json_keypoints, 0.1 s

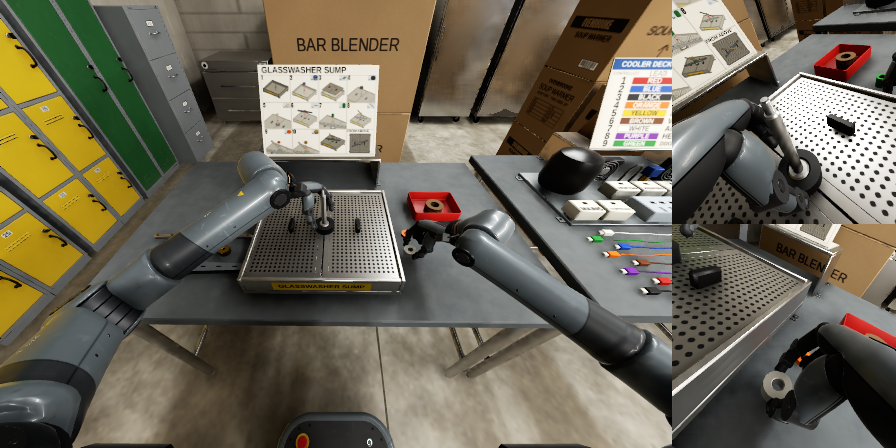R 544 -224 38, -4 31 -95, 99 16 1, 17, tips 17 23 124, 26 70 125, 6 44 67, -13 40 60. L 598 42 122, -13 -29 -95, -90 44 -1, 66, tips 17 -5 124, 27 -88 125, 6 -88 125, -13 -40 66. Base. Head 0 45. Camera 132 0 553, 71 0 -71, 0 -100 0
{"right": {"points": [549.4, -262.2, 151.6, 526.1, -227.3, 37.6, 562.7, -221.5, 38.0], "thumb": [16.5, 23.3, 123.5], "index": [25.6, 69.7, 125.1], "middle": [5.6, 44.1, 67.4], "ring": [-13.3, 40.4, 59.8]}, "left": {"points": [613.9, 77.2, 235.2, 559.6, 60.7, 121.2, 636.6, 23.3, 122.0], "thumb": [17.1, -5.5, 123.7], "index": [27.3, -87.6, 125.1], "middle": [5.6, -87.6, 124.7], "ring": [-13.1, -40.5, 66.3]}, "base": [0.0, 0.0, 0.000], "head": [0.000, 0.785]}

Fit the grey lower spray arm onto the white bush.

{"right": {"points": [550.1, -259.9, 192.5, 533.8, -224.2, 78.6, 555.6, -220.4, 78.8], "thumb": [17.6, 31.4, 121.9], "index": [25.5, 62.2, 123.7], "middle": [5.6, 44.1, 64.9], "ring": [-13.3, 40.9, 57.7]}, "left": {"points": [625.1, 110.6, 257.8, 570.6, 94.3, 143.7, 648.0, 56.7, 144.5], "thumb": [17.0, -5.6, 123.8], "index": [27.4, -88.3, 125.1], "middle": [5.6, -88.4, 124.7], "ring": [-13.2, -40.5, 66.4]}, "base": [-0.1, 0.0, 0.000], "head": [0.002, 0.784]}
